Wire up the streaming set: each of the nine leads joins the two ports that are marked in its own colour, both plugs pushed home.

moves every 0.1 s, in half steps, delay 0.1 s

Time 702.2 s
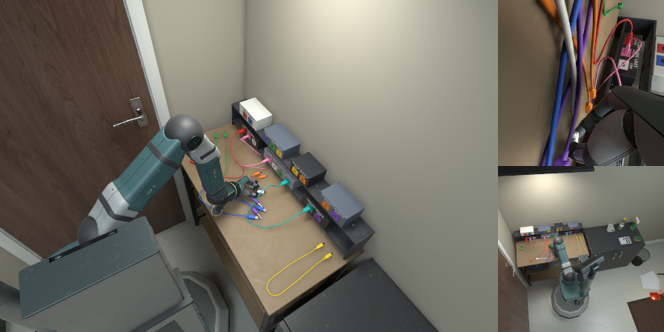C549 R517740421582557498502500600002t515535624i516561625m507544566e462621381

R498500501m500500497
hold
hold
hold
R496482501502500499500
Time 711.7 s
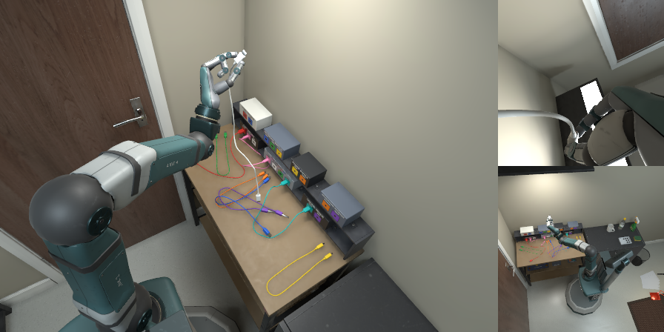C549 R492590418578461549438437548002t515535624i516561625m507544563e442584302

R448536551484486505500
R455542546484488505500
R465546536484492505500
R475546526485494504500
R483540518488496504500
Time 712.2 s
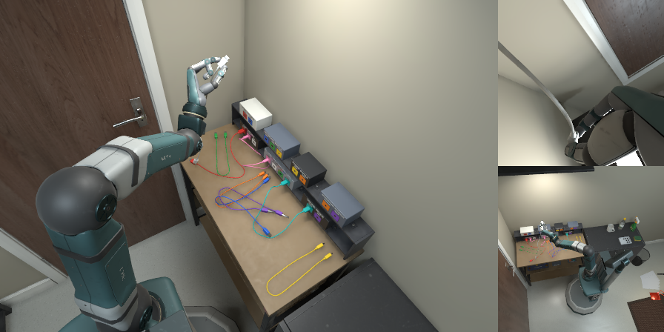C549 R481603429574473561437442551002t515535624i516561625m507544563e442585307

R488536511490496503500
R486536511488496504500
R480538513485496504500
R470544520484494505500
R460552527481490504500
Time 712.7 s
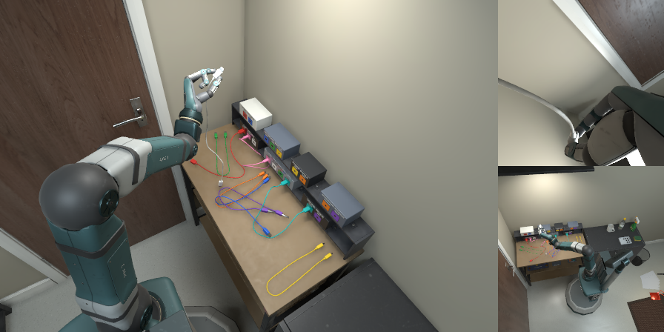C549 R477613433573482566436446555002t515535624i516561625m507544563e442585309

R452560533478490504500
R446568538476488505500
R447572540475488506500
R449574538474488505500
R450576537475490504500
